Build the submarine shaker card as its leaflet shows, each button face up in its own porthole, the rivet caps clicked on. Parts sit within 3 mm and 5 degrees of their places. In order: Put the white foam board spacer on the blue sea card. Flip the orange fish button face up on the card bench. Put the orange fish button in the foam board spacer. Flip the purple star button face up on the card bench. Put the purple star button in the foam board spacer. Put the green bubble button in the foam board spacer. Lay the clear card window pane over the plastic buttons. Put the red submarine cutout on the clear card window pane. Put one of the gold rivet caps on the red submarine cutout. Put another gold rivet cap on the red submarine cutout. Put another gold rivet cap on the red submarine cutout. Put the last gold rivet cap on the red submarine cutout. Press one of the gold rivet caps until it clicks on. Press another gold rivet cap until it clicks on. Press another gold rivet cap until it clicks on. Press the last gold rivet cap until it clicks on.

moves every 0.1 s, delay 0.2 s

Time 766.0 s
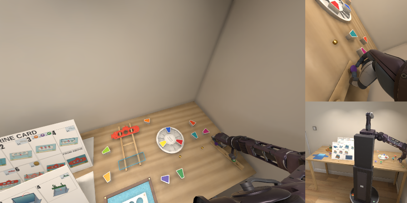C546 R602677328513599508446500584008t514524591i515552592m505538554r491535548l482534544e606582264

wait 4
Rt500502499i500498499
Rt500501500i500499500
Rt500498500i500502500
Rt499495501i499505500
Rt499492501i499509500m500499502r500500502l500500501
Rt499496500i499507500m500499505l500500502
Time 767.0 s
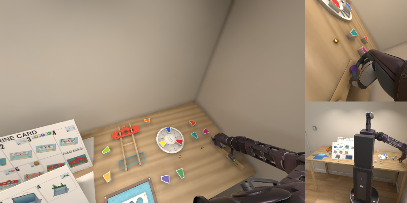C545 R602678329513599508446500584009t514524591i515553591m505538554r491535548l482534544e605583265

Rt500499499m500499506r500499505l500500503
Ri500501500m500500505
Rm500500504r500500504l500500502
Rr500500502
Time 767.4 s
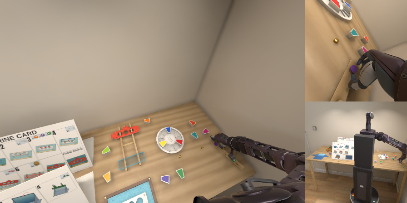C546 R602678328513599508446500584018t513518591i514561592m505537558r491534551l482534546e605583265

Rl500500501
Rr500500501l500500501
hold
R499495499501500499500
R498487499502499497500
R497485498505499493500
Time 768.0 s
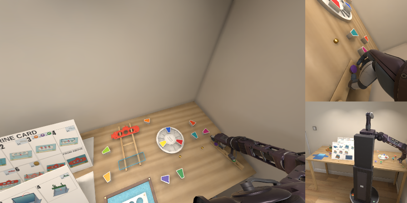C546 R602678329513599509446500584018t513518590i514561592m505537562r491534555l481534549e605583265

R496490497508499489500
R496495496510499486500
R496496496510499484500
R497496496511499483500
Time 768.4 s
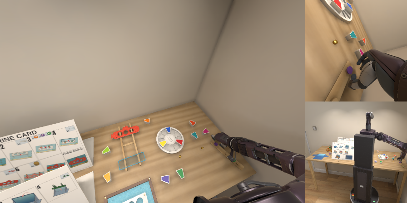C546 R602673328524596517445499583018t513518590i514561592m505537562r491534555l481534549e608580261

R497496497511499484500
R497497496511499485500
R496497497510499485500e495514485
R497497497509500487500
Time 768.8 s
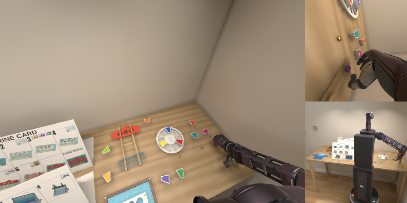C545 R601671327544584531443499582018t513518590i514561592m505537562r491534555l481534549e607584252

R497498499506500490500
R498499499504500494500
hold
hold
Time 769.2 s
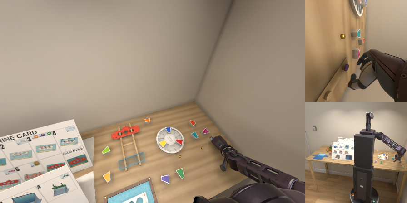C545 R601670326557572540443500582018t513518590i514561592m505537562r491534555l481534549e606589247

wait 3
R499500500
R499501500
hold
hold
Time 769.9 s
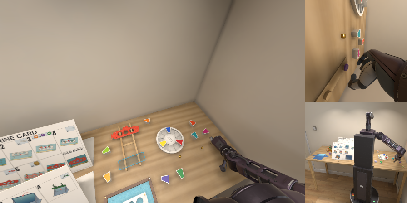C545 R601670326558571541443500582018t513518590i514561592m505537562r491534555l481534549e605590246

hold
Rt501499501i500500502
Rt501495507i499506508
Rt500485513i498517513
Rt500477512i499522510
Rt500477505i500517503
Rt499486500i501510499
